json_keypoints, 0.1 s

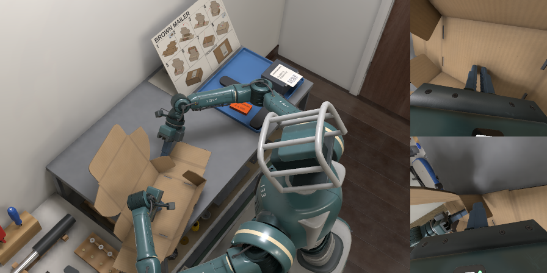R 542 -50 68, 0 63 -78, -12 -77 -63, 0. L 467 115 18, -1 -48 -87, -9 87 -48, 9. Base. Camera -81 859 1666, 27 -53 -80, -88 -47 2
{"right": {"points": [542.1, -126.0, 160.9, 543.1, -42.7, 74.0, 540.7, -58.1, 61.5]}, "left": {"points": [468.3, 173.0, 123.2, 465.5, 127.6, 11.2, 468.1, 102.2, 25.2]}, "base": [0.0, 0.0, 0.000]}

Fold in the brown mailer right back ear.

{"right": {"points": [529.0, -93.2, 169.1, 525.9, -18.2, 75.0, 525.5, -34.8, 63.9]}, "left": {"points": [466.8, 171.6, 110.5, 461.6, 127.4, -2.1, 464.5, 100.4, 12.7]}, "base": [-0.1, -0.1, 0.000]}
